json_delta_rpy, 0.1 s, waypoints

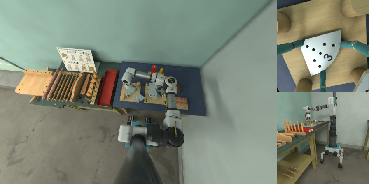R 442 139 862, -2 -2 -100, -68 -73 2, 97, tips 0 -58 199, 45 27 199, -46 27 199. Base. Camera 66 3 1850, 36 4 -93, 11 -99 0

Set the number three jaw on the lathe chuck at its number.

{"arm": {"position": {"x": 1.5, "y": 1.2, "z": 32.5}, "rotation": {"roll": 0.3, "pitch": -0.1, "yaw": -0.4}, "grip": 0.47, "thumb": {"thumb_x": 0.0, "thumb_y": 14.2, "thumb_z": -0.1}, "index": {"index_x": -6.8, "index_y": -11.4, "index_z": 0.0}, "middle": {"middle_x": 8.1, "middle_y": -10.8, "middle_z": -1.0}}, "base": {"forward": -0.2, "left": 1.0, "turn_left": 0.0}}
